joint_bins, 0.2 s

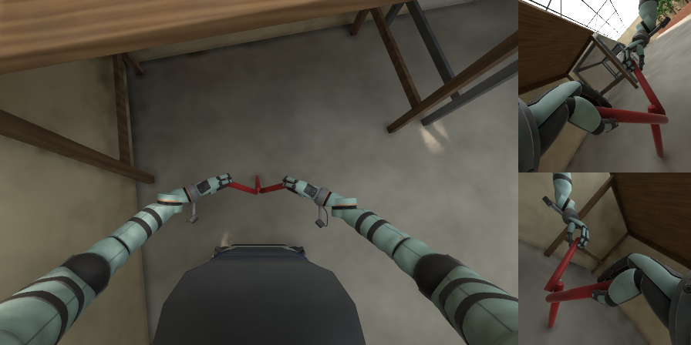R joints 33 29 -44 57 -24 44 21, 449 -99 272, 26 54 -80, 47 65 60, 16, tips 13 24 104, 17 51 105, 3 54 105. L joints 33 26 -36 52 -40 50 28, 460 114 269, 25 -54 -80, -45 67 -59, 17, tips 13 -23 104, 17 -53 106, 3 -52 105. Torso joints 6. Base. Head 0 46. Camera 324 0 1015, 23 0 -97, 0 -100 0

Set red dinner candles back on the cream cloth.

137 133 120 130 128 120 147 1 128 128 128 128 129 128 128 128 128 137 132 121 126 127 126 145 7 128 128 128 128 128 128 128 128 128 128 128 128 128 128 128
